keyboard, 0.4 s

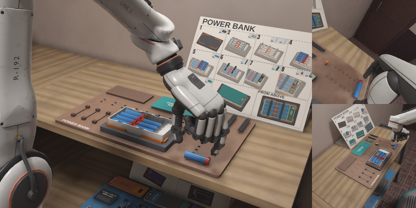R 121 465 774, -2 100 1, 87 2 -48, 49, tips 21 18 177, 21 115 178, 9 62 105, -14 57 94, -30 56 85. Camera 527, 2 43 90, 100 -4 0

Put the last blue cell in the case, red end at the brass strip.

> d3 f7 s5
